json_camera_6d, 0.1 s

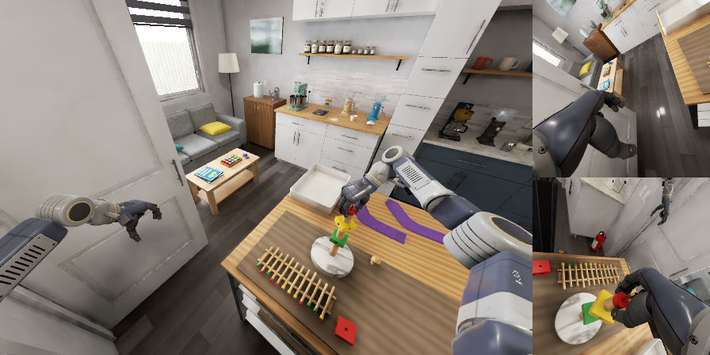R 312 129 662, 0 80 60, -98 12 -15, 25, tips 15 26 125, 24 66 126, 7 66 126, -10 40 66, -21 39 60. L -400 165 598, -3 78 62, -20 61 -77, 74, tips 15 -2 124, 24 -91 125, 7 -91 126, -10 -40 66, -21 -39 60. Base. Head 0 37. Camera 1707, 0 -79 -61
{"right": {"position": [0.312, 0.129, 0.662], "rotation": [0.192, 0.592, -0.783, -0.981, 0.118, -0.152], "gripper": 0.025, "thumb": [0.015, 0.026, 0.125], "index": [0.024, 0.066, 0.126], "middle": [0.007, 0.066, 0.126], "ring": [-0.010, 0.040, 0.066], "little": [-0.021, 0.039, 0.060]}, "left": {"position": [-0.400, 0.165, 0.598], "rotation": [0.979, 0.148, -0.141, -0.202, 0.605, -0.770], "gripper": 0.074, "thumb": [0.015, -0.002, 0.124], "index": [0.024, -0.091, 0.125], "middle": [0.007, -0.091, 0.126], "ring": [-0.010, -0.040, 0.066], "little": [-0.021, -0.039, 0.060]}, "base": [0.000, 0.000, 0.000], "head": [0.001, 0.650]}

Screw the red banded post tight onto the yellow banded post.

{"right": {"position": [0.312, 0.129, 0.662], "rotation": [-0.155, 0.595, -0.789, -0.988, -0.092, 0.124], "gripper": 0.009, "thumb": [0.016, 0.035, 0.123], "index": [0.024, 0.063, 0.125], "middle": [0.006, 0.061, 0.124], "ring": [-0.010, 0.040, 0.066], "little": [-0.021, 0.039, 0.059]}, "left": {"position": [-0.400, 0.165, 0.598], "rotation": [0.979, 0.148, -0.141, -0.202, 0.605, -0.770], "gripper": 0.074, "thumb": [0.015, -0.002, 0.124], "index": [0.024, -0.092, 0.125], "middle": [0.007, -0.091, 0.126], "ring": [-0.010, -0.040, 0.066], "little": [-0.022, -0.039, 0.059]}, "base": [0.000, 0.000, 0.000], "head": [0.002, 0.650]}
